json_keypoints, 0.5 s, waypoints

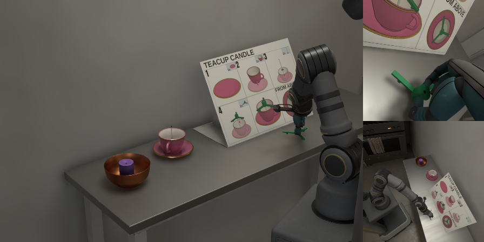R 345 -348 22, 0 0 -100, 30 -95 0, 9, tips 14 23 90, 15 53 91, 6 37 58. Base. Camera -409 1404 940, 53 -74 -42, -82 -57 -2
{"arm": {"points": [345.7, -348.1, 142.1, 341.0, -334.2, 22.2, 349.6, -361.9, 22.1], "thumb": [14.3, 23.3, 90.4], "index": [14.8, 53.1, 91.0], "middle": [5.5, 36.7, 58.4]}, "base": [0.0, 0.0, 0.000]}

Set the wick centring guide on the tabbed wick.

{"arm": {"points": [382.9, -276.9, 187.3, 376.8, -269.1, 67.3, 388.7, -285.2, 67.4], "thumb": [14.4, 30.0, 87.2], "index": [15.8, 45.0, 87.9], "middle": [5.5, 36.7, 53.9]}, "base": [0.1, 0.1, 0.000]}
